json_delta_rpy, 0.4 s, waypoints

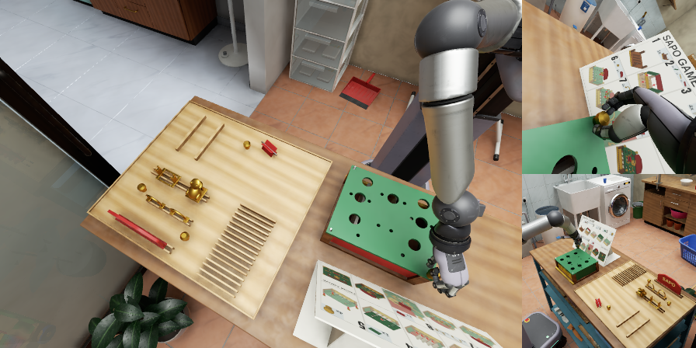R 548 -172 117, -1 1 -100, 90 44 0, 28, tips 12 19 105, 20 60 105, 6 60 106, -8 34 55. Base. Camera 722 -517 748, -46 -14 -88, -24 97 -3

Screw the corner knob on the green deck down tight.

{"arm": {"position": {"x": -0.4, "y": 0.3, "z": 0.2}, "rotation": {"roll": 0.1, "pitch": 0.0, "yaw": -2.0}, "grip": 0.21, "thumb": {"thumb_x": 0.0, "thumb_y": 6.0, "thumb_z": 0.0}, "index": {"index_x": 0.0, "index_y": -5.0, "index_z": 0.0}, "middle": {"middle_x": 0.0, "middle_y": -6.0, "middle_z": 0.0}, "ring": {"ring_x": 0.0, "ring_y": 0.0, "ring_z": 0.1}}, "base": {"forward": 0.1, "left": -0.1, "turn_left": 0.0}}
